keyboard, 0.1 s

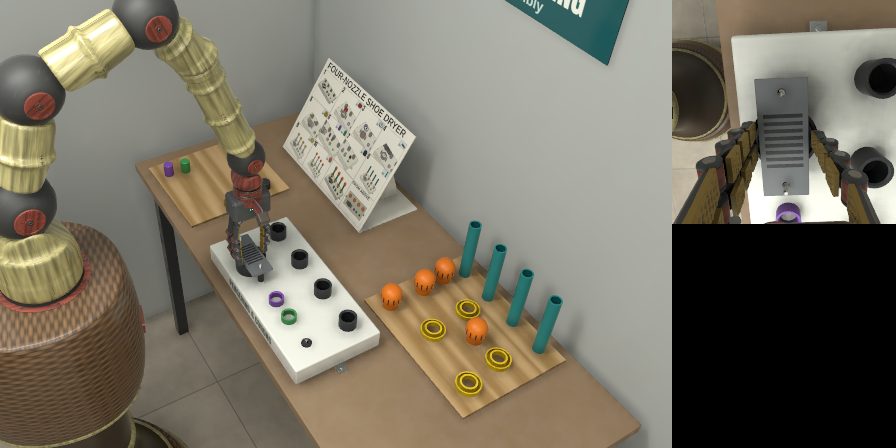R -155 1287 1268, -1 100 0, 85 1 52, 58. Base. Camera 2144, 3 69 73, 100 -4 0

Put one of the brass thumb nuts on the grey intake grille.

> z4
